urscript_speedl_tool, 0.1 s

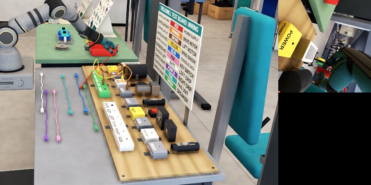R -88 600 2027, 72 57 -38, 46 1 89, 2, tips 15 27 91, 16 46 93, 6 37 53. Base. Camera 1542, 3 38 92, 100 -7 0

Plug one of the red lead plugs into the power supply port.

speedl(in_tool([0.132, 0.029, 0.087, 0.00, 0.00, 0.00]), a=5)
rq_move(255)
set_thumb([0.000, 0.000, 0.000])
set_index([0.000, 0.000, 0.000])
set_middle([0.000, 0.000, 0.000])
set_base([0.000, 0.000, 0.00])
